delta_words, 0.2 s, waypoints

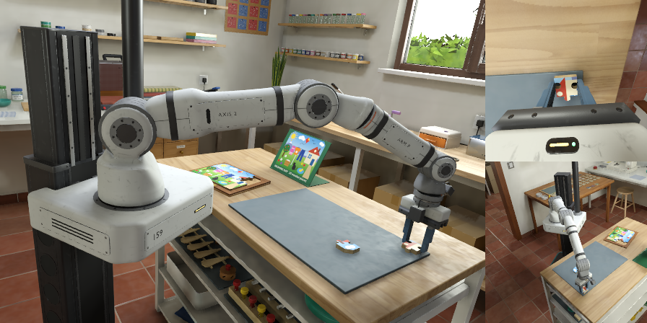R 507 480 866, -1 100 0, 58 1 -82, 43. Base. Camera 507, 2 31 95, 100 -8 0

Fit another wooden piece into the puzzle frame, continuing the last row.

R right 0 tipaway 0 close 10 B500500500
